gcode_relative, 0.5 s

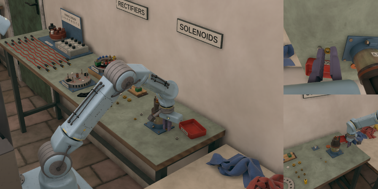R 610 -17 70, -1 0 -100, -26 96 0, 13. Camera -399 -1164 1080, 53 70 -48, 79 -61 -1

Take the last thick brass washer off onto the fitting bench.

G91 G1 X-6.5 Y-14.0 Z-50.7 A-0.1 B-0.3 C-14.2 S8.4
